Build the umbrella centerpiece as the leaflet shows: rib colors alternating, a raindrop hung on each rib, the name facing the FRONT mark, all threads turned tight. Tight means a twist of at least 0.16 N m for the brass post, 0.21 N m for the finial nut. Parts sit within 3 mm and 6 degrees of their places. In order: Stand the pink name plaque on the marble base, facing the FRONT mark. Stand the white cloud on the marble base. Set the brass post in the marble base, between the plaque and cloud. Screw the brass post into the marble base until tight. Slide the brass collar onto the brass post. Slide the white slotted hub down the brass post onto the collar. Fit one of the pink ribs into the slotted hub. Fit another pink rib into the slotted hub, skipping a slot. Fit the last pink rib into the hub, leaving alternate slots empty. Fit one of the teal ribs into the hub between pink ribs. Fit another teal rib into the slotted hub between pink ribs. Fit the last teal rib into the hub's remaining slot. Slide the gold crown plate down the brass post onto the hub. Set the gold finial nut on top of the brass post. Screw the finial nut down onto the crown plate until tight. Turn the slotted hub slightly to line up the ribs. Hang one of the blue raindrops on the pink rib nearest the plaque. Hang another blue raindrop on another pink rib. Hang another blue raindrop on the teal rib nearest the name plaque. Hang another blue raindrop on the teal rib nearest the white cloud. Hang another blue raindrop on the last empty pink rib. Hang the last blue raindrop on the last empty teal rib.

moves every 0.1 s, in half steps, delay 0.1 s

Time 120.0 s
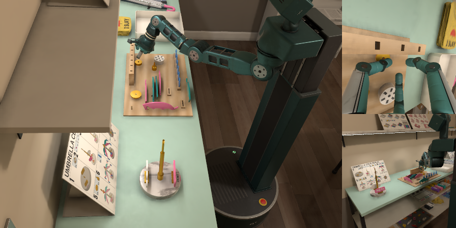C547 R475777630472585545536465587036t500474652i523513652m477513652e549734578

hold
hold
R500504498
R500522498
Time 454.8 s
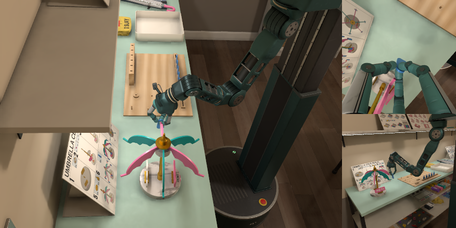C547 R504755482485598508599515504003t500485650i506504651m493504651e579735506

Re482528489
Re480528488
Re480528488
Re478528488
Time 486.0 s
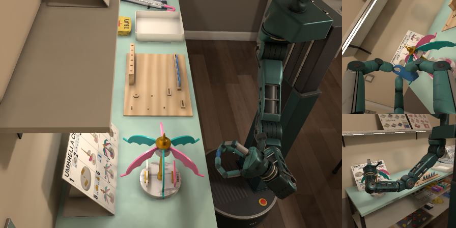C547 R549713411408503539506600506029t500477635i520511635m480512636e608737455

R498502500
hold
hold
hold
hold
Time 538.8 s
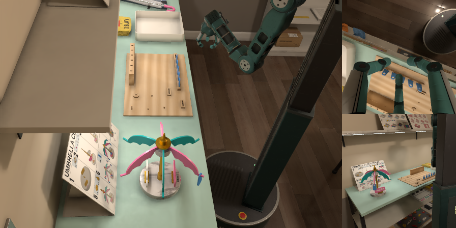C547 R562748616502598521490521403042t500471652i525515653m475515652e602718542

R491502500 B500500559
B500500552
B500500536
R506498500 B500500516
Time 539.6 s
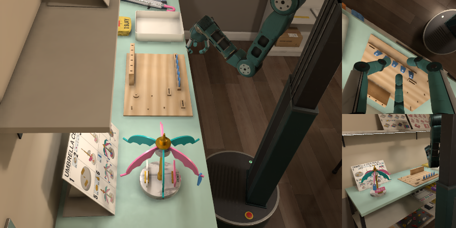C547 R548748603498598521507521402042t500471652i525515653m475515652e599718537

hold
hold
hold
hold
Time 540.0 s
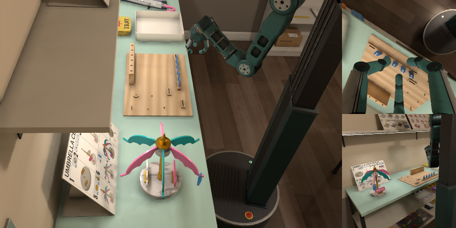C547 R547748603498598521507521402042t500471652i525515653m475515652e599718537

hold
R498502501
R492508507
R485516518
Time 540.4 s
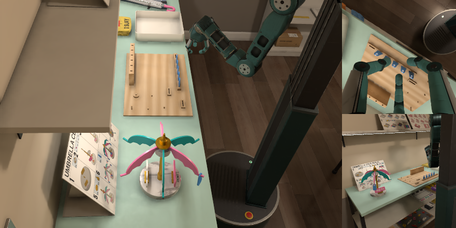C547 R547748603499598521507521402042t500471652i525515653m475515652e599718537

R469532537
R454548555
R442560570
R436568576
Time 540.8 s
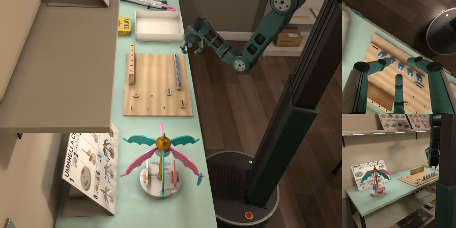C547 R540756612499598520507520402042t500471652i525515653m475515652e594717541

R439564571
R446556562
R461540544
R474526529
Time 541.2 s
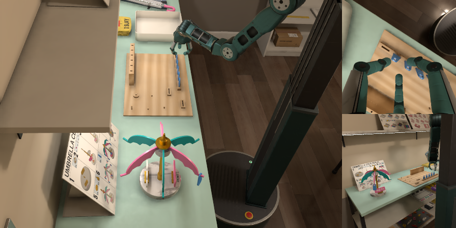C547 R528768626499598520507520402042t500471652i525515653m475515652e582710553

R488512513
hold
hold
hold
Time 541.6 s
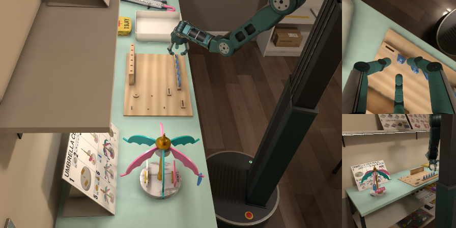C547 R526771628499598520507520402042t500471652i525515653m475515652e577707557

R500516500
R502534499500502500500
R502544499
R500542500
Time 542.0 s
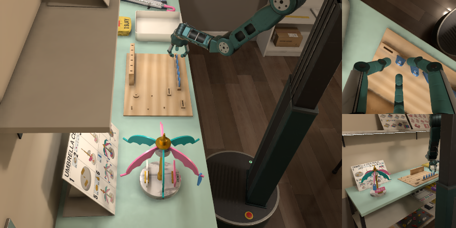C547 R526775628499598520506520402042t500471652i525515653m475515652e577706557

R500538500
R500530500
R500524500
R500520500
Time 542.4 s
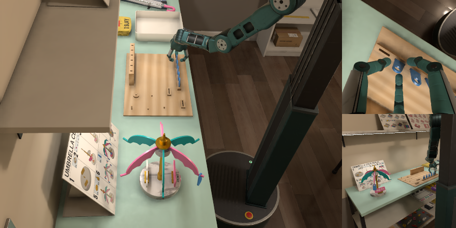C547 R526782628499598520506521402042t500471652i525515653m475515652e575704559

hold
hold
hold
Rt500505500i496497500m504498500
hold
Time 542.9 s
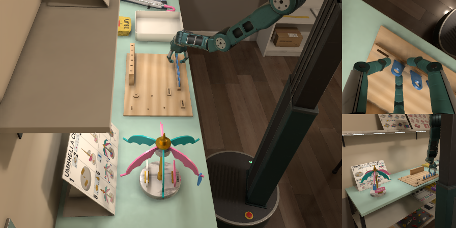C547 R526784628499598521506521402042t500471652i525515653m475515652e573703560

Rt500505500m504498500
Rt500505500i495497500m504498500
Rt500505500m504498500
Rt500505500i496497500m504498500
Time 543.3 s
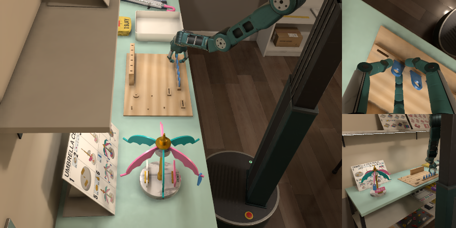C547 R526784628499598521506521402031t500476652i521512653m479512652e573703560

Rt500505500i495497500m504498500
Rt500499500i495497500m504498500
Rt500499500i495497500m504498500
Ri495497500m504498500
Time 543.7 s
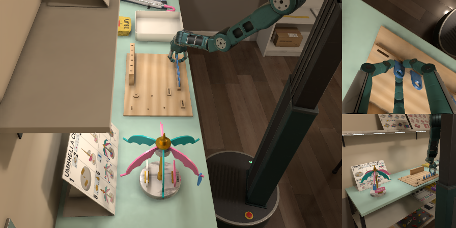C547 R526784628499598521506521402021t500480653i515509653m483510652e573703560

Ri495497500m504498500
Ri495497500m504498500
Ri495497500m504498500
Ri495497500m504497500
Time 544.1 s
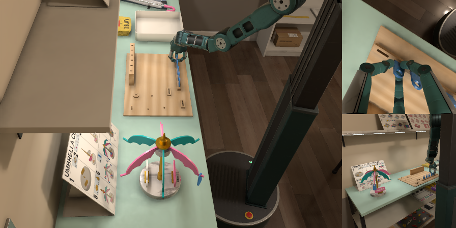C547 R526784628499598521506521402015t500479653i510506653m487507652e573703560

Ri499499499m504497500
Rt500503499i496498498m503499499
Rt500507498i492495495m506496496
Rt500507497i491495495
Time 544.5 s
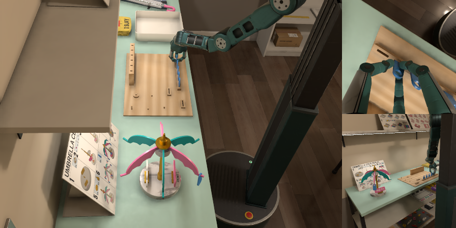C547 R526784628499598521506521402012t500479653i509505653m490506653e573703560

R500496500m506496496
R500486500t500505498
R500470500
R500454500m507496496
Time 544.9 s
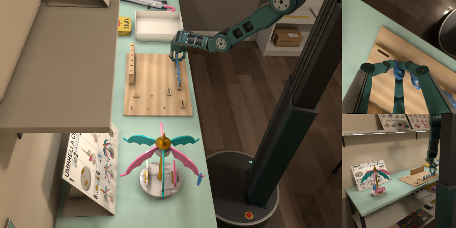C547 R526783628499598521506521402009t500481652i507504653m490506652e574704560

R500452500
R499460498
R499476498
hold
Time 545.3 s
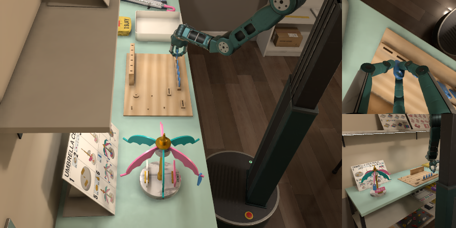C547 R526774628499598521506521402009t500481652i507504653m490506652e577706557

R500498500
hold
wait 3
R499500503
hold
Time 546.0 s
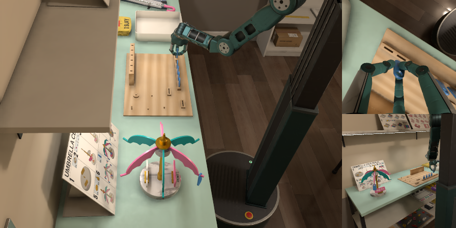C547 R526773628499598521506521402009t500481652i507504653m490506652e577707557

hold
hold
R504506501495500510500
R510514503489500521500
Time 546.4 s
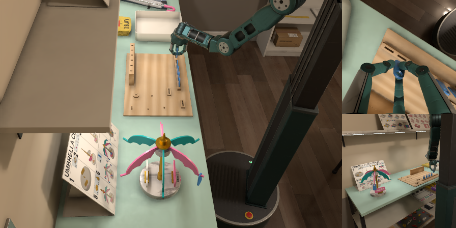C547 R526773628498598520506520402009t500481652i507504653m490506652e577706557

R515518505485498529500
R512518504485498529500
R510518505485498529500
R510518503487498528500
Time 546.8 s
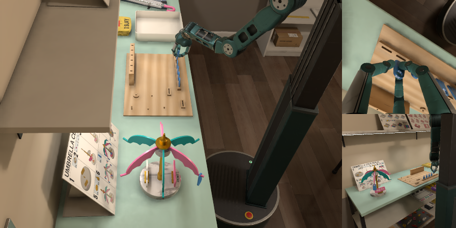C547 R528777629479597510504511401009t500481652i507504653m490506652e583709557

R507516502492498518500
R503514501
R500512500
R500508500
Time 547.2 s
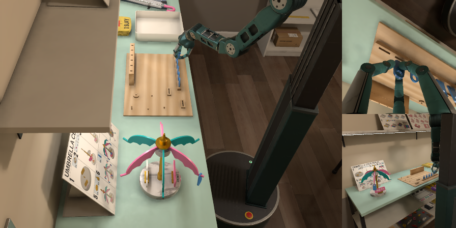C547 R529780629469595505504506400009t500481652i507504653m490506652e587710558

R500506500
R500506500t500504498i492496495m507497496
Ri492496495m507497496
R500502500i492497496m507497496
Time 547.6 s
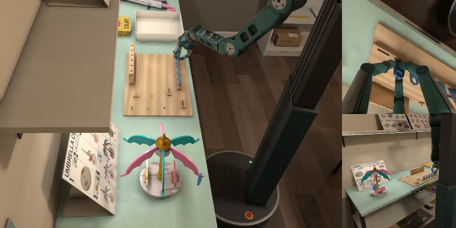C547 R529782629469595505504506400009t500481652i507504653m490506652e587710559

R503502501i492497496m508497496
Ri492497496m508497496
R504502501i492497496m508497496
R504500499501500496500i492497496m508497496
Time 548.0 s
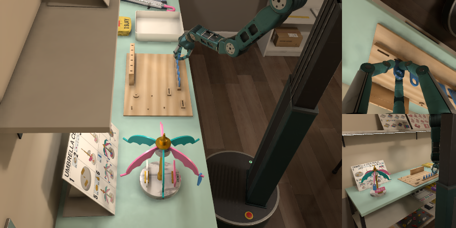C547 R529782629469595505504507400009t500481652i507504653m490506652e587710559

R497500499500500483500i492497496m508497496
R489500500501500472500i492497496m508498496
R487500498501500468500i492497496m508498497
R487502498502502470500t500503499i491497496m508498497
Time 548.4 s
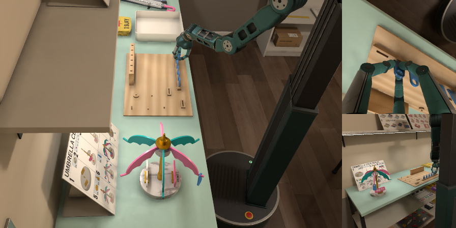C547 R529782629482598505505506400009t500481652i508504653m490506652e583707561

R487504500503502473500i491497496m508498497
R489502500501500478500i491497495m508498496
R493500498500498487500i491497495m508498496
R497498499501500496500i491497495m508498496
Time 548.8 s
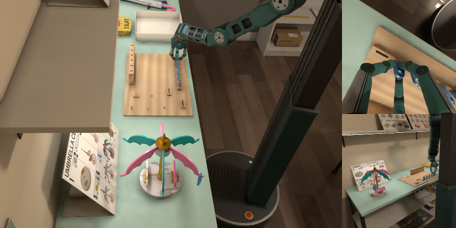C547 R527783629499600506505506400009t500481652i507504653m490506652e572700565

Ri492497496m508498496
Ri492497496m508498496
R500500500i492497496m508498496
Ri491497496m508498496
